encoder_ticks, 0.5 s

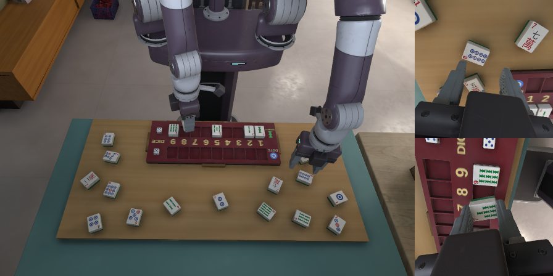R joints -22 12 32 118 -2 18 99, 324 -84 84, 0 -1 -100, -96 -27 0, 39. L joints 9 33 20 97 1 31 -22, 460 247 75, 0 -1 -100, -22 -98 1, 54. Torso joints 646. Base. Camera 800 -38 710, -56 2 -83, -1 100 3
1794,2181,2416,3393,2023,2252,3170,39,2146,2420,2271,3146,2061,2402,1796,54,646,0,0,2048

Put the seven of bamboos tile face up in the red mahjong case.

1748,2199,2416,3371,2036,2250,3375,0,2160,2458,2258,3097,2058,2423,1637,54,646,0,0,2048
